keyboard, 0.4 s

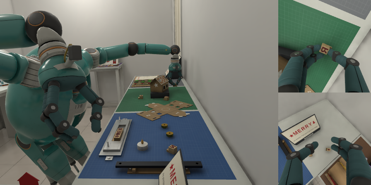R -112 151 331, 38 79 -48, -66 -13 -74, 33, tips 0 -26 145, 12 25 147, -12 25 147. L 238 328 1398, -2 100 -1, 98 2 18, 12, tips 0 16 144, 12 -17 146, -12 -9 145. Base. Camera 379, -2 26 96, 100 6 0

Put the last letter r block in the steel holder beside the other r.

L> a6 r100 s9 i4 e13 l11 x12 thumb 0 -1 0
